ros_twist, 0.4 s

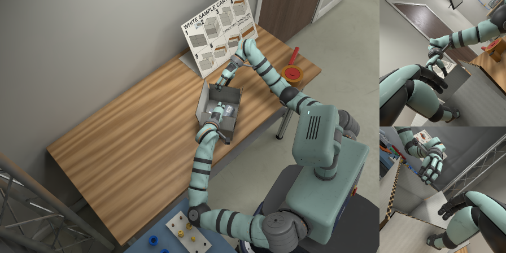R 608 -223 167, 7 43 -90, 15 89 43, 39, tips 10 12 105, 17 63 105, 3 63 106. L 539 -102 169, 17 -52 -84, -28 79 -55, 39, tips 12 -12 105, 18 -63 106, 3 -63 106. Base. Camera 162 575 1419, 31 -38 -87, -81 -58 -4

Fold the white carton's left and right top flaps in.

right_twist: {linear: {x: -0.014, y: 0.000, z: -0.005}, angular: {x: 0.08, y: -0.02, z: 0.05}}
right_gripper: {position: 0.022}
right_thumb: {thumb_x: 0.004, thumb_y: 0.006, thumb_z: -0.002}
right_index: {index_x: 0.000, index_y: 0.000, index_z: 0.000}
right_middle: {middle_x: 0.000, middle_y: 0.000, middle_z: 0.000}
left_twist: {linear: {x: 0.025, y: -0.023, z: -0.005}, angular: {x: -0.04, y: -0.01, z: -0.11}}
left_gripper: {position: 0.023}
left_thumb: {thumb_x: 0.000, thumb_y: -0.008, thumb_z: -0.002}
left_index: {index_x: 0.000, index_y: 0.000, index_z: 0.000}
left_middle: {middle_x: 0.000, middle_y: 0.000, middle_z: 0.000}
cmd_vel: {linear: {x: 0.000, y: 0.000}, angular: {z: 0.000}}
